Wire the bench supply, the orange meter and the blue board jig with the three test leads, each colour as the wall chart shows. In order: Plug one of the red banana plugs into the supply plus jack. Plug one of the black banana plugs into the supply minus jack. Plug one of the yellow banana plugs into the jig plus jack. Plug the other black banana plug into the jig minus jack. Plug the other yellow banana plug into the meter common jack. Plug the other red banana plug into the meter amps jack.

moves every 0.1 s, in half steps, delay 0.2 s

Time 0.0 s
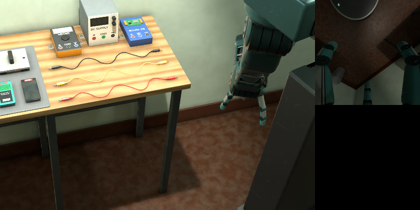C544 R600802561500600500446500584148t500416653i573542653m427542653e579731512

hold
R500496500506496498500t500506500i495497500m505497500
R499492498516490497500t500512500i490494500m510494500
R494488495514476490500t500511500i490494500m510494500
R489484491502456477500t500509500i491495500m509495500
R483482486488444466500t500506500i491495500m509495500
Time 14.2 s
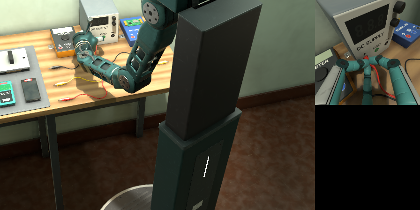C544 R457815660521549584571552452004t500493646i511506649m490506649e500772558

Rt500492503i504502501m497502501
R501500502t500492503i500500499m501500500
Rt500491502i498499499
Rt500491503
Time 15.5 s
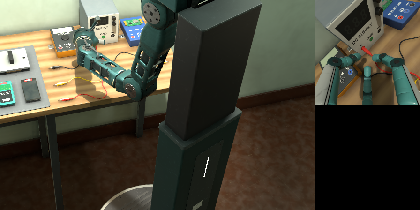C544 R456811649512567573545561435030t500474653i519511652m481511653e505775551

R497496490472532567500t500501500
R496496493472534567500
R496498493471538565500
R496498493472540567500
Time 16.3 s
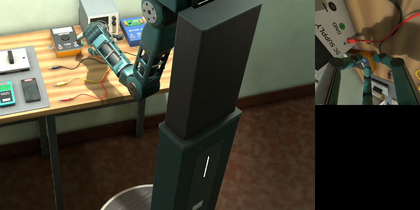C544 R453809644461580545452524416028t500478652i519511652m481511653e508775552

R491500490471550565500
R488500489468552563500
R486502487468554563500
R485502486468554561500
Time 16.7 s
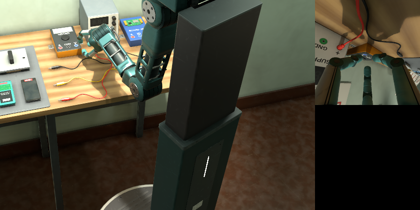C544 R450809642441565547425476439028t500478652i519511652m481511653e510775551

R485500484465556560500
R483498484464558561500
R483498484461558559500
R483498484460558555500
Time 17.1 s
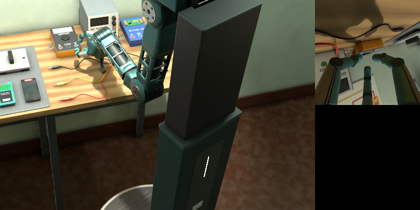C544 R447809640436549559430430482028t500478652i519511652m481511653e511776549

R481498485459558554500
R481498485457558552500
R482498487452558551500
R482496487451558552500
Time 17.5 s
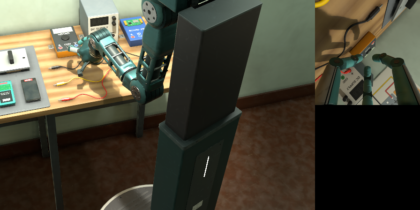C544 R443808636446543573469410530028t500478652i519511652m481511653e510776549

R484496488448556551500
R485496490445552547500
R487496491443550546500
R487498491442548544500
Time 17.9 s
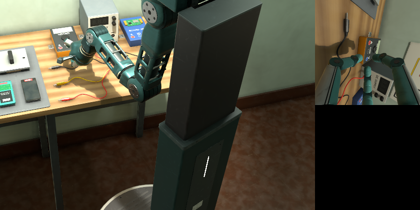C544 R440808633461553575523427564028t500478652i519511652m481511653e508775551

R490498493440544545500
R490496495440540545500
R493498496440538543500
R493498496439534541500
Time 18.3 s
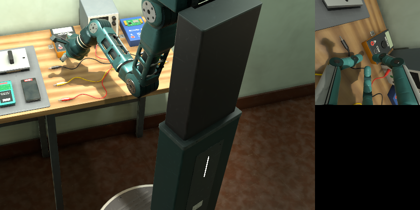C544 R437808631465572561566473570028t500478652i519511652m481511653e507774556

R493500496438528539500
R493502496440524538500
R493502498441520540500
R493506498443518540500
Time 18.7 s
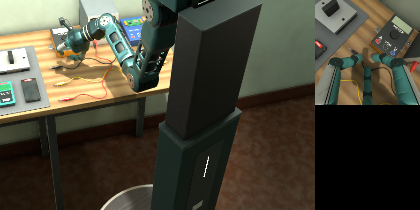C544 R435808629454582534583525550028t500478652i519511652m481511653e507773560

R491516498443514540500
R490524501448510536500
R488530501466506525500
R487530500483502513500
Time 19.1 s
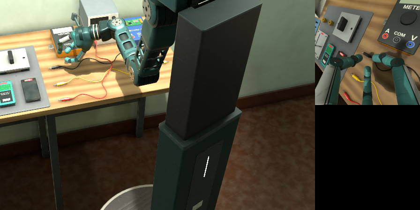C544 R433809627434575506574564519028t500478652i519511652m481511653e508772566

R491520498493500506500
hold
hold
hold
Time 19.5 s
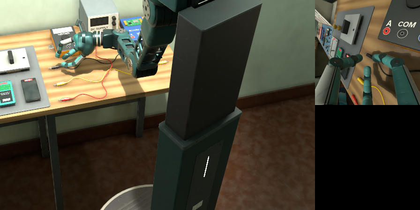C544 R430815627425565495565576504028t500478652i519511652m481511653e506769572

R487520498499494498500
R474538497499490498500t500502500i498499500m502499499
R470536496499492498500t500504498i495497498m506497497
R474526497t500502500i499499500m502499500
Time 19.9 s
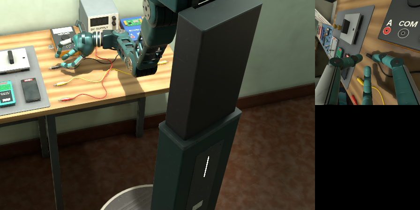C544 R429817627425566494565575505028t500478652i519511652m481511653e505768574

R485518498t500501500i499499500m501499500
R496512499t500509496i489494494m511494494
R501512498t500520490i477487485m523487485
R500508500500500500500t500524486i472484479m528484479
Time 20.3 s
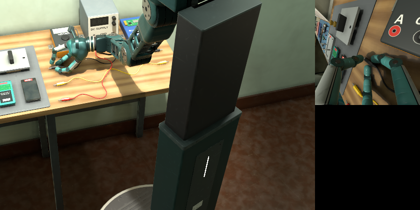C544 R424822627425566491566575507020t500480652i516509651m484509651e501764581

Rt500514492i477486483m524486483
Rt500502499i481489487m520489487
R500504500i482490488m519489487
Rt500506496i476486482m525486481
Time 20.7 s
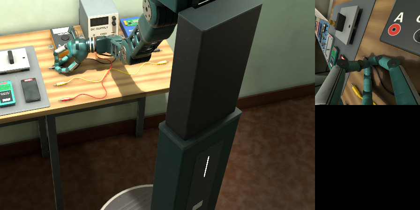C544 R424823626425566491565575508000t500499643i510506648m490506648e500763582

Rt500508495i474485480m526485479
Rm527485479
hold
hold
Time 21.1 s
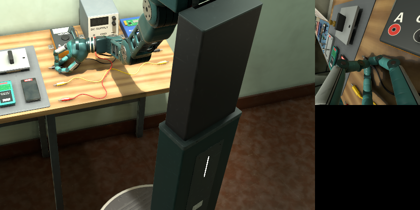C544 R424823626425566491565575508000t500499643i510506648m490506649e500763582

R500484500
R504464501499502498500
R521456506501516502500
R543456512499534504500i474485479
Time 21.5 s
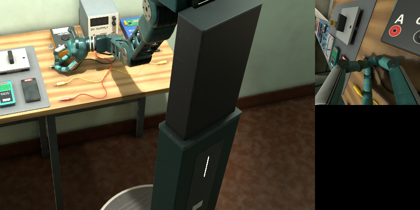C544 R424821626426566491566575508000t500499643i510506648m490506649e501764580

R566456518492552509500m526485478
R583456526485562513500
R594466537476568517500
R601478546468570520500
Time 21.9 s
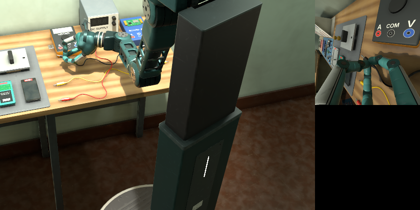C544 R435811630424564510562577486000t500499643i510506649m490506649e509772564

R604490551463570523500
R604498551464566525500
R604510551464564527500
R603520553465562529500
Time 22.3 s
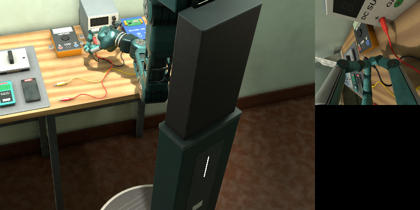C544 R456807641426558534532575442000t500499643i510506649m490506649e516776548

R597534555467560528500
R583544557469552524500
R552534556477534515500
R518516547490516507500
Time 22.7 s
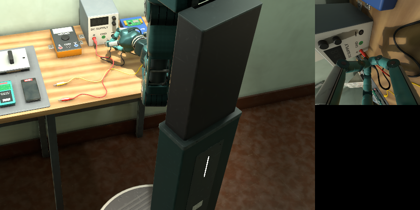C544 R478812653433554551486559420000t500499643i510506649m490506649e518776545

R500506529
R498504509499502498500
R500502500499502498500
hold
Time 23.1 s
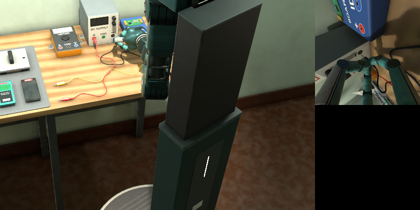C544 R482815661436554554474552418000t500499643i510506649m490506649e517776552

hold
hold
R497498505498496499500
R496498509495494497500
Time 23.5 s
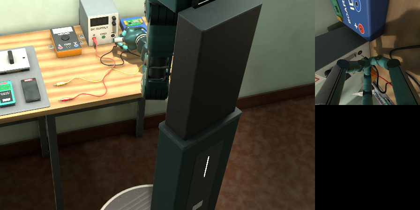C544 R482815661436554555474552418000t500499643i510506649m490506649e517776552

R497500511493494498500
R497502511494496500500
R498502509
R498500509
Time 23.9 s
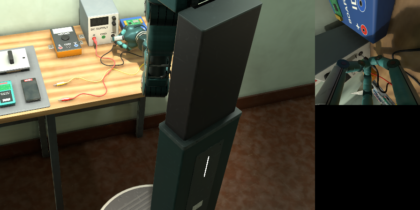C544 R481815663435557550478549416000t500499643i510506649m490506649e517775554

R496500507
R496500509
R497498511
R500500500
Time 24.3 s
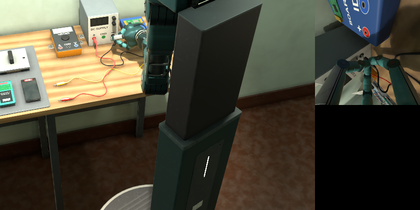C544 R480815664435557549478548415000t500499643i510506649m490506649e517775557

R500500500
hold
hold
hold
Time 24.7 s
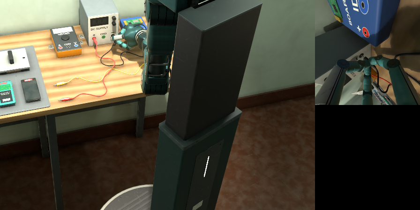C544 R480816664435557549478548415000t500499643i510506649m490506649e517775557

hold
R501498498
R502498493500498500500
R503498495494490500500
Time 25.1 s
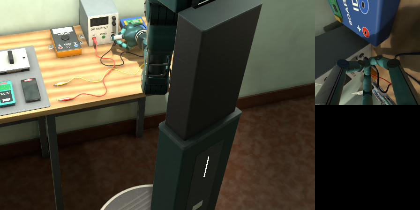C544 R481815664435557550478548415000t500499643i510506649m490506649e517775557

R502496501489484499500
R501498504491488498500
hold
hold
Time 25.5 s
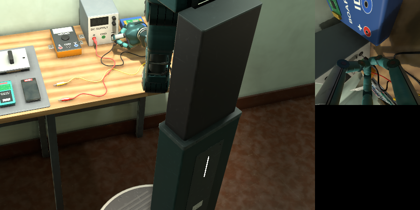C544 R481815664432560542485544412000t500499643i510506649m490506649e518774559

hold
hold
hold
R501500502
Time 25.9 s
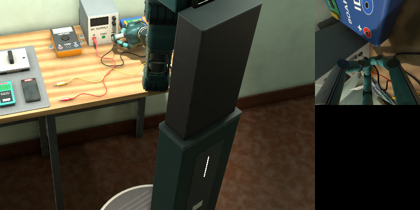C544 R481815664431560541486544411000t500499643i510506649m490506649e518774560

R499500504500502500500
R497500505
R498500507
R498500509
R496500509
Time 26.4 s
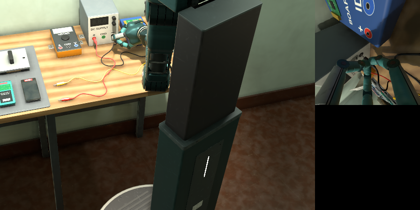C544 R481815664432560541485544411000t500499643i510506649m490506649e518774560

R498500509
hold
R500498506
hold
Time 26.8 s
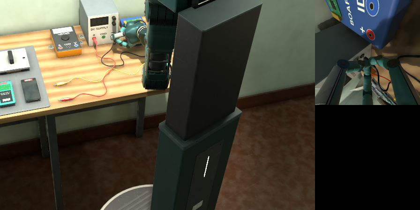C544 R480815665432560541485543411000t500499643i510506649m490506649e518774562

hold
R499498511
R496498516
R496500516
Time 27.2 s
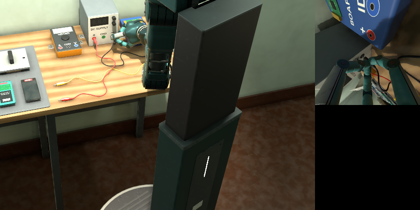C544 R480815666432561541485543411000t500499643i510506649m490506649e518773562

R497498518
R495498520
R494498521
hold
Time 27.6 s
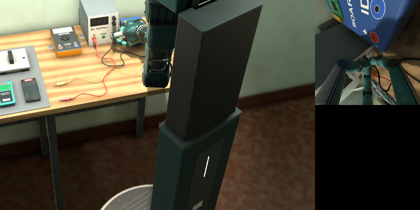C544 R480815667431561541485543411000t500499643i510506648m490506649e518773564

hold
R500498508t500505497i480488485m521488485
R501498504t500502499i493496496m508496496
R502500501t500499500i501500500m499500500
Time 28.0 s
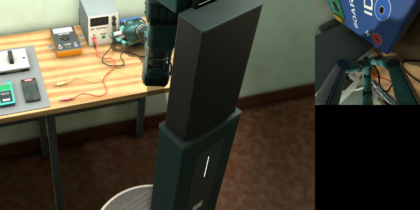C544 R479815668432561541485543411000t500499643i510506648m490506649e517773565

R501500498t500499500m499501500
R501502496t500498500i501501500m498501500
R500502494t500498500i502501500m498501500
Rt500498500i502501500
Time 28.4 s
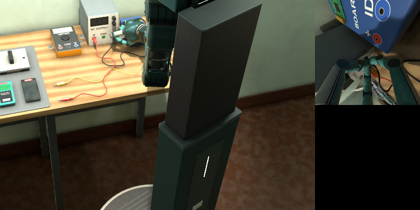C544 R480815668432560541485544411003t500498644i511506649m488507649e518773564

R501500498i502501500
Rm499501500
Ri499500500
R501498498501500498500t500497501i501501500m498501500
R515486487502496491500t500487505i506504502m494504502
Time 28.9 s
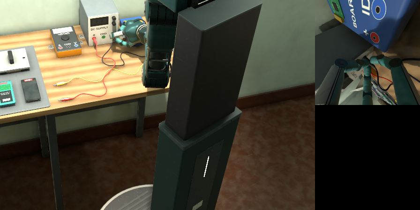C544 R480815667432560541485544411007t500495644i513508649m486508649e518773563

R530474475503490480500t500484507i508505503m493504503
R531470472509482460500t500485506i507504503m494504502
R524474474513472444500t500491504i505503502
R517482478514466435500t500495502m498501501
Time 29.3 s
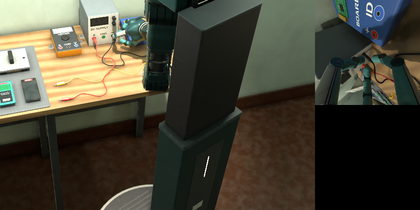C544 R484812664437567539494547412025t500482649i519511651m481511652e518774560

R513490482516466433500t500497501
R511494482516464433500
R511496480516460433500m499500500
R510496478516458435500
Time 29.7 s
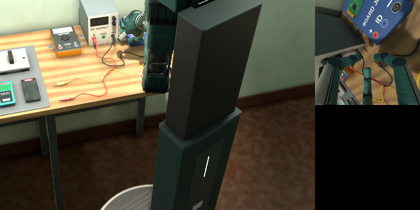C544 R489809659466586537539549422035t500475652i522513652m478513653e518774558

R512498478516458435500
R512498478516456435500
R512500476514452435500
R512502476514450433500
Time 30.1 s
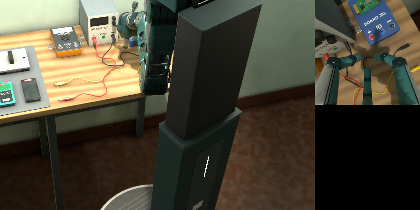C544 R493808654499590543580527446036t500474652i523513652m477513653e516775556

R514502475514448433500
R516502475514446433500
R516500477512444434500
R518502476510442435500
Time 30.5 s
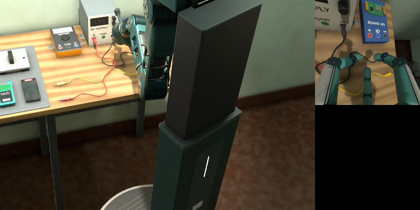C544 R496808649522578558597485483036t500474652i523513652m477513653e515776551

R518502476508440435500
R520502477506438434500
R523502479504438434500
R525502478501438433500
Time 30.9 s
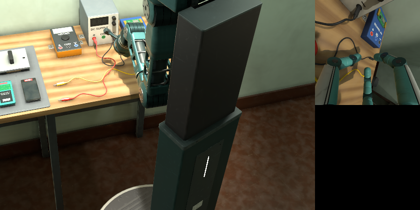C544 R500808645527560575577440520036t500474652i523513652m477513653e517776544

R523500479497438434500
R524500481494438435500
R524500483492440438500
R523498485490440438500
